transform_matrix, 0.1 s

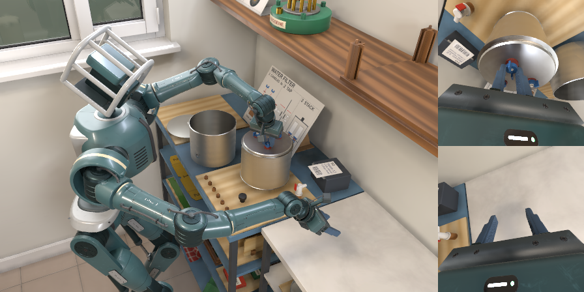R 754 -182 134, 72 25 -64, 33 -94 0, 60. L 561 153 213, 15 31 -94, -90 43 0, 22. Base. Camera 452 -1111 1108, -5 81 -59, 100 6 0
right matrix: 0.610 0.327 0.722 0.754 0.210 -0.945 0.251 -0.182 0.764 -0.002 -0.645 0.134; gripper: 0.060
left matrix: -0.404 -0.903 0.146 0.561 -0.846 0.430 0.315 0.153 -0.347 0.004 -0.938 0.213; gripper: 0.022
base: 0.000 0.000 0.000

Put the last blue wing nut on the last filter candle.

right matrix: 0.610 0.327 0.722 0.755 0.210 -0.945 0.251 -0.182 0.764 -0.002 -0.645 0.134
left matrix: -0.690 -0.678 0.253 0.561 -0.636 0.735 0.237 0.153 -0.347 0.003 -0.938 0.212; gripper: 0.046
